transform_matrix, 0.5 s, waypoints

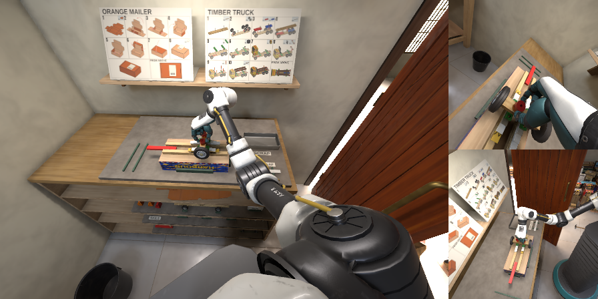R 573 -255 189, 0 -1 -100, 53 85 -1, 13, tips 17 27 124, 15 66 125, 7 44 67, -10 40 58, -22 40 53. Base. Head -33 46. Camera 63 -48 689, 58 -37 -72, -54 -84 0
matrix: -0.845 0.534 -0.003 0.573 0.534 0.845 -0.006 -0.255 -0.001 -0.007 -1.000 0.189; gripper: 0.013; thumb: 0.017 0.027 0.124; index: 0.015 0.066 0.125; middle: 0.007 0.044 0.067; ring: -0.010 0.040 0.058; little: -0.022 0.040 0.053
base: 0.000 0.000 0.000
head: -0.567 0.800

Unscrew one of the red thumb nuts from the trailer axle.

matrix: 0.092 0.996 -0.002 0.572 0.996 -0.092 0.002 -0.255 0.002 -0.003 -1.000 0.189; gripper: 0.016; thumb: 0.015 0.024 0.124; index: 0.015 0.068 0.125; middle: 0.006 0.043 0.073; ring: -0.010 0.039 0.062; little: -0.021 0.039 0.058
